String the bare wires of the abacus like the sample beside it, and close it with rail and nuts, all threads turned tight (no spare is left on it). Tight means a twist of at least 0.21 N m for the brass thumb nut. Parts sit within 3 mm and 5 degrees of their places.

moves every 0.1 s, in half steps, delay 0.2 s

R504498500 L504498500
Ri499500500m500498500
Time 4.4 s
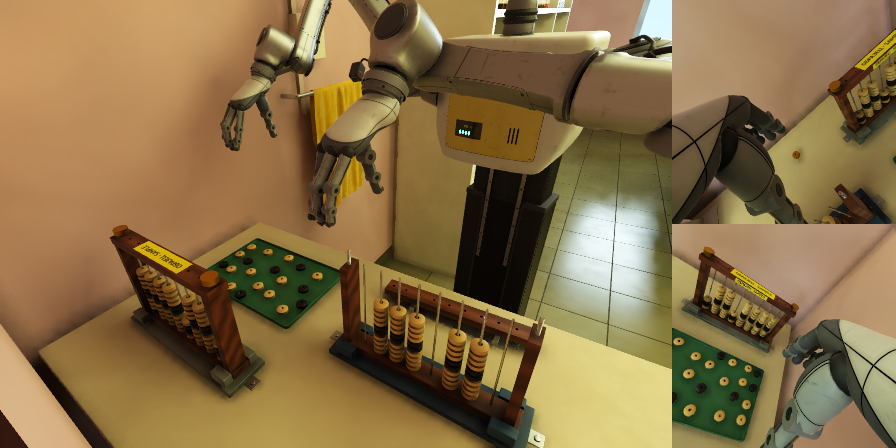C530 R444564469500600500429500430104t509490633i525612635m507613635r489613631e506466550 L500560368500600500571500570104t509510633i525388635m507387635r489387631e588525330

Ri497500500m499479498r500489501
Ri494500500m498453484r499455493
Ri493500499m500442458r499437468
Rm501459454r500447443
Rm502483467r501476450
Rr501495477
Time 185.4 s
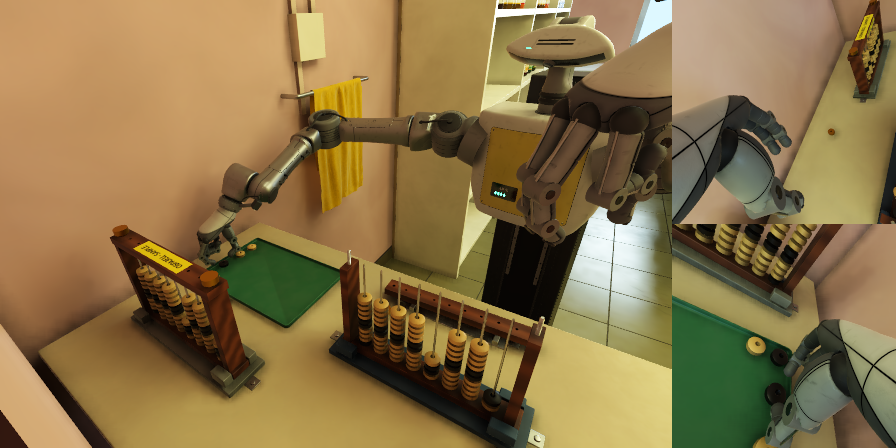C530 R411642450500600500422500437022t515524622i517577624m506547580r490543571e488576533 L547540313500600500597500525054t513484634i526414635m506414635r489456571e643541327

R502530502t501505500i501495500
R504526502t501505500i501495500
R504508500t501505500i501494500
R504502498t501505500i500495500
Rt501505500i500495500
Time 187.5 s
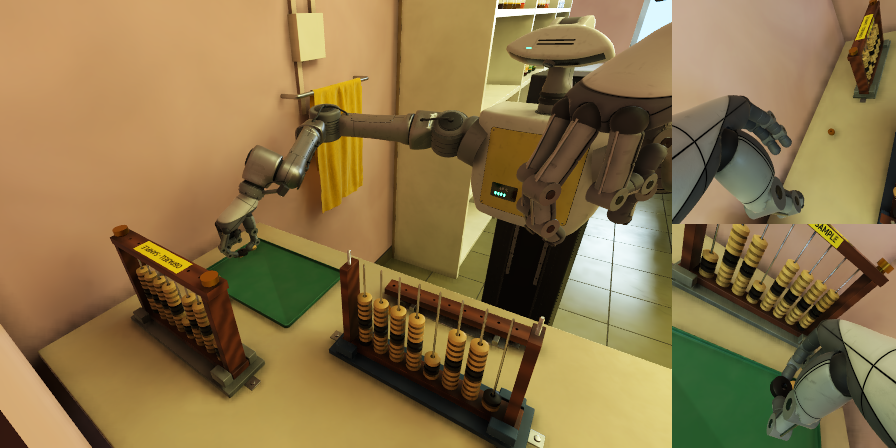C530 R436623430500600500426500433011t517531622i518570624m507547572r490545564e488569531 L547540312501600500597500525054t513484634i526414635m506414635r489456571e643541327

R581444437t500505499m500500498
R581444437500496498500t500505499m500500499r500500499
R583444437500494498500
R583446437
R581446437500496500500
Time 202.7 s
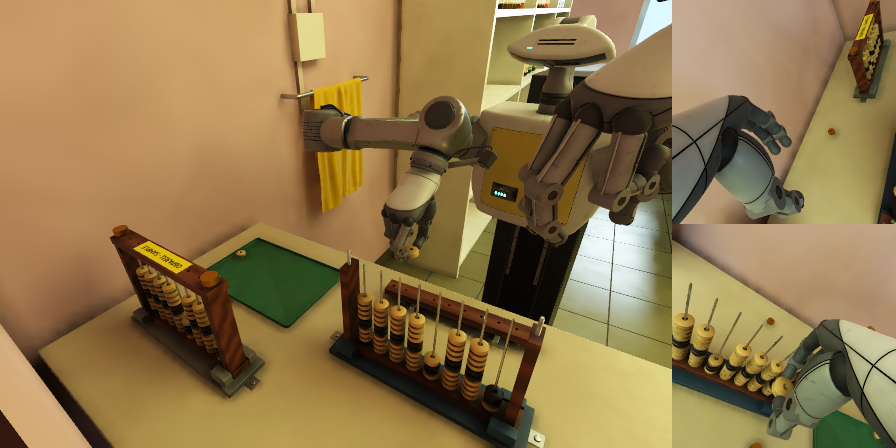C530 R530594377500600501430501429011t517532622i518570623m507548570r489545561e490559463 L548540312500600500597500525054t513484634i526414635m506414635r489456571e643541327

R565478407498488500500
R559482404498490500500
R551486405498490500500
R544490410496490500500
R530494429496492500500
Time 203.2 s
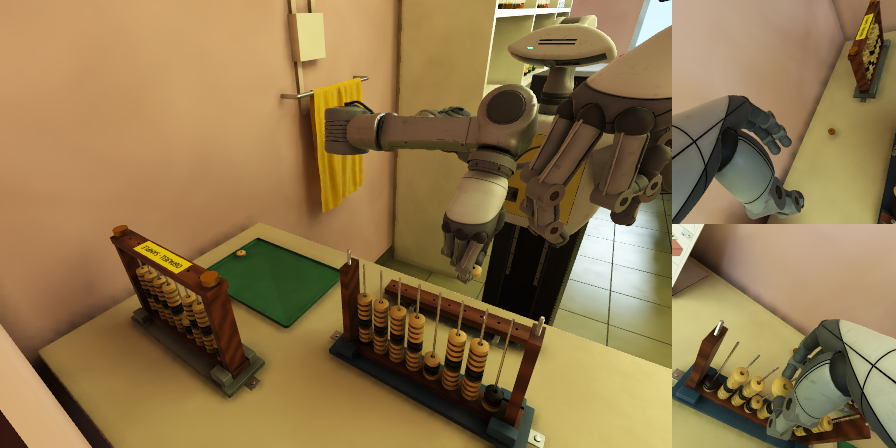C530 R547588353500600501437501422011t517532622i518570623m507548570r489545561e505553439 L548540312500600500597500525054t513484634i526414635m506414635r489456571e643541327

R517498452496494500500
R507498477
hold
hold
hold
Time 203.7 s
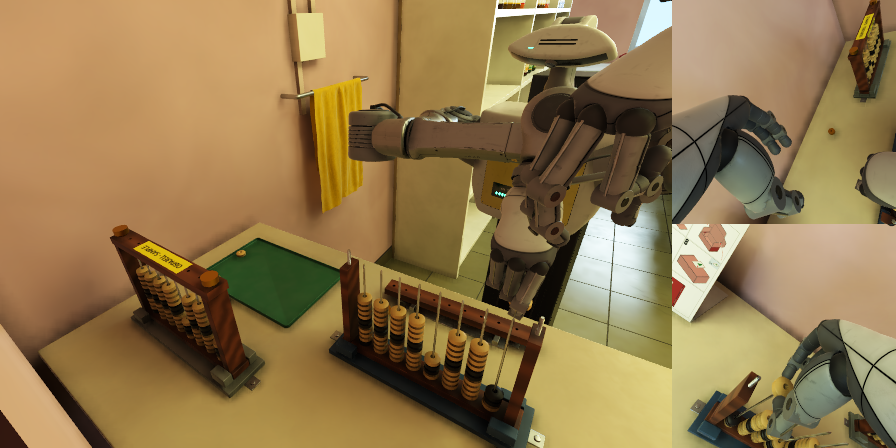C530 R555587336501600501442501419011t517532622i518570623m507548570r489545561e516553428 L548540312500600500597500525054t513484634i526414635m506414635r489456571e643541327

hold
R500498502
R500506502
R498522504
R497532506
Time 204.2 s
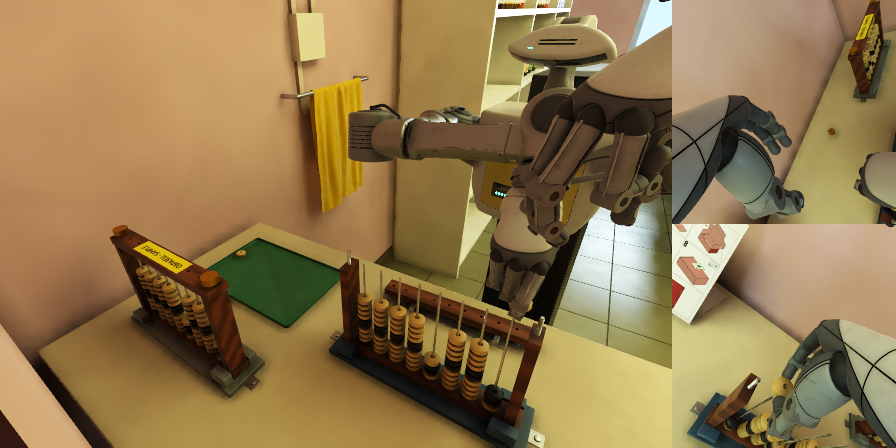C530 R555587336501600500442500419011t517532622i518570623m507548570r489545561e516554428 L548540312500600500597500525054t513484634i526414635m506414635r489456571e643541327

R497534506e496516500
R500528504
R500524504
R500518504
hold
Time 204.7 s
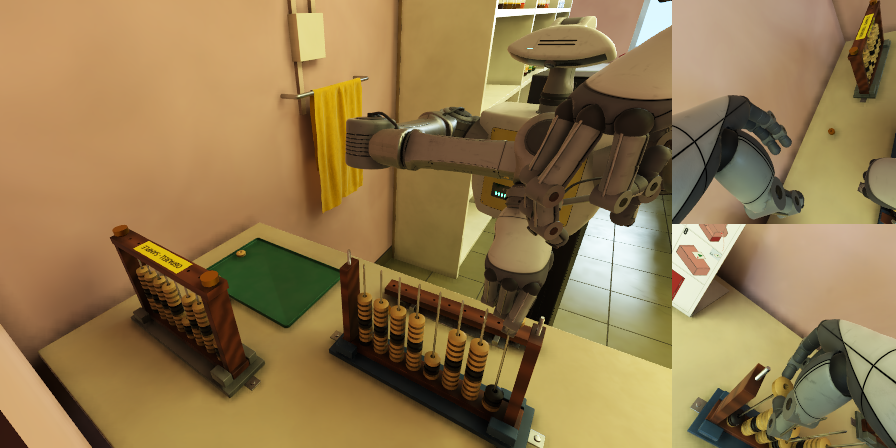C530 R554595336500600500442500419011t517532622i518570623m507548570r489545561e514558428 L548540312500600500597500525054t513484634i526414635m506414635r489456571e643541327

hold
R502498502
hold
Rt500502500i500497499
Rt500501500i500499500
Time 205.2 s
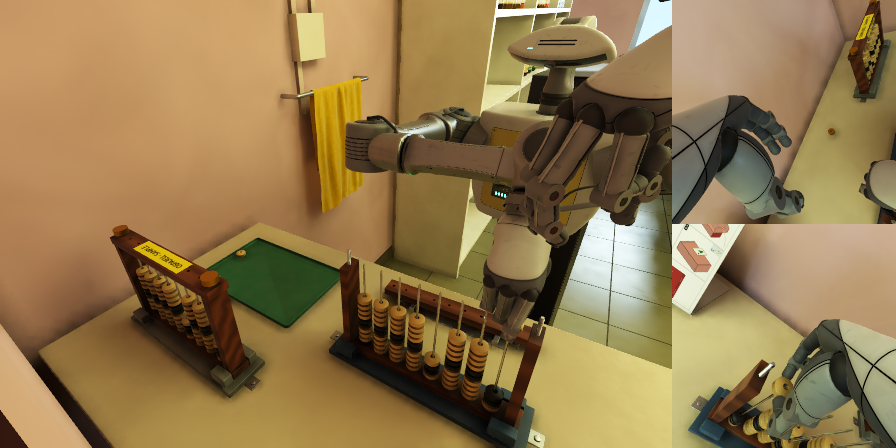C530 R554597336501600500442500419011t517532622i518570623m507548570r489545561e514559428 L548540312500600500597500525054t513484634i526414635m506414635r489456571e643541327

R500500504t500499500i500501500
hold
R500500502t500499500i500501500
R500500502t500499500i500501500
R500492504t499495500i499505500m500500501
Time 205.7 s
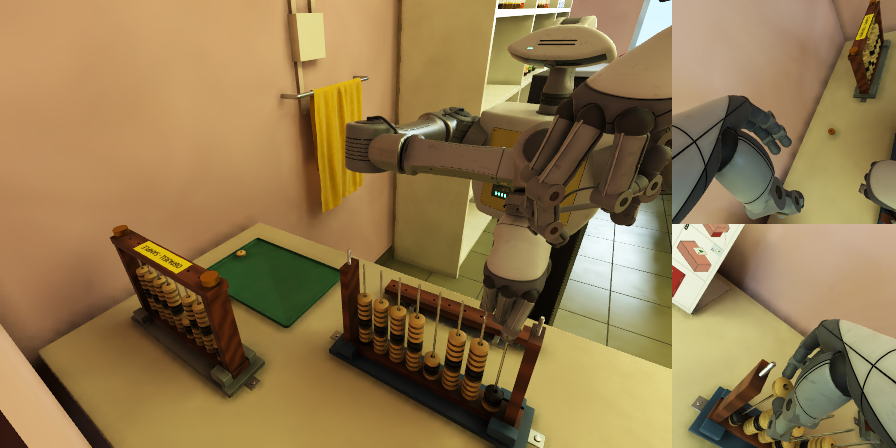C530 R554597336501600500442500419014t516530622i518572624m507548570r489545561e514559428 L548540312500600500597500525054t513484634i526414635m506414635r489456571e643541327

R500474504t499494500i499505500m500499505r500499505
R500452504500500502500m500499507r500499506
R502434502i500502500m500500506r500499506
R502428504m500500505r500499505
R502428504
